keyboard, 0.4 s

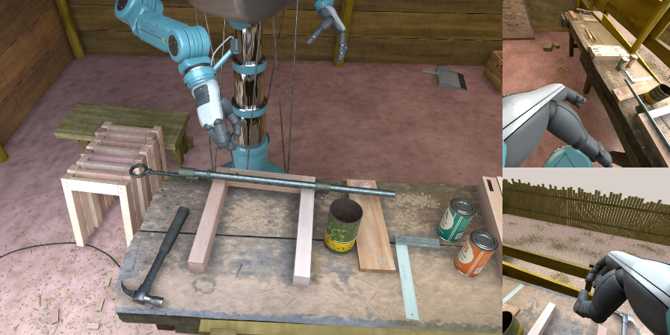R -29 530 632, 54 84 -9, -17 1 -99, 8, tips 18 30 106, 18 64 108, 6 43 74. L 240 625 1217, -41 66 -63, -89 -43 12, 96, tips 15 12 123, 21 -106 124, 4 -106 125. Camera 931, 0 69 72, 100 0 0

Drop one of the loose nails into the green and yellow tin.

R> f39 x1 L> f39
